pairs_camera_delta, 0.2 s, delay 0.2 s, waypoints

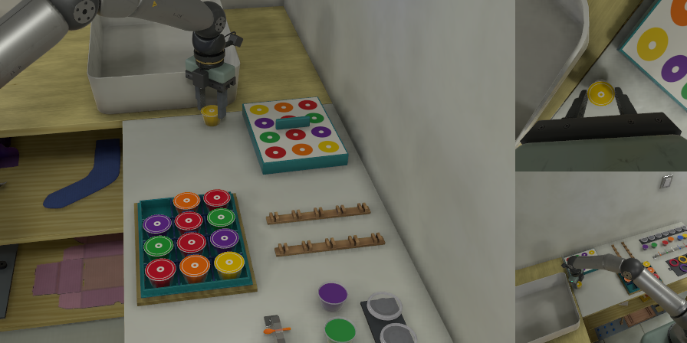R -108 -149 1529, -1 80 61, 81 36 -46, 51. Camera 843, 1 -80 -60

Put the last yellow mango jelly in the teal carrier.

position x=+0 y=-24 z=-18 rotation rx=-0.1 ry=-0.4 rz=-0.2 grip=-1
